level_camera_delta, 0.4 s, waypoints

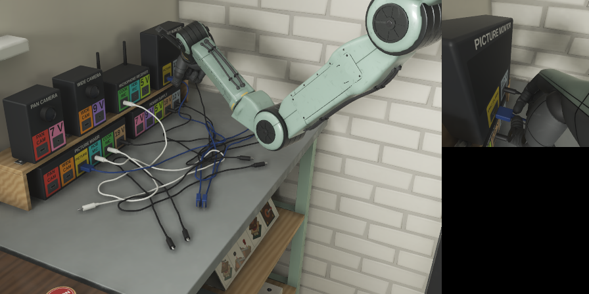R -113 586 1550, -42 87 25, 51 0 86, 0, tips 19 44 128, 24 68 131, 8 53 80, -13 49 72. Base. Camera 707, 1 46 89, 100 -2 0

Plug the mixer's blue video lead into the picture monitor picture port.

R484499502499502500500t507526483i507471479m500501496r500501497 B500500500
